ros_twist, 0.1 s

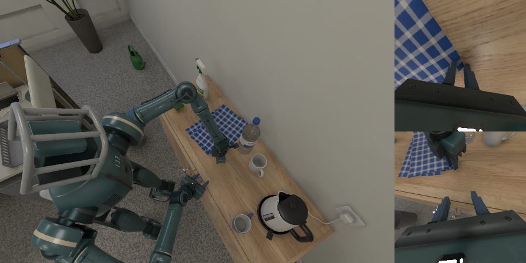R 420 153 894, 29 66 -70, 92 -40 0, 50. L 474 321 814, -1 8 -100, 31 -95 -8, 19. Camera 494 -89 1855, -16 46 -88, 96 27 -3

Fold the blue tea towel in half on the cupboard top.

right_twist: {linear: {x: 0.000, y: 0.000, z: 0.000}, angular: {x: 0.00, y: 0.00, z: 0.00}}
right_gripper: {position: 0.050}
left_twist: {linear: {x: -0.003, y: 0.005, z: -0.001}, angular: {x: 0.00, y: 0.00, z: 0.00}}
left_gripper: {position: 0.012}
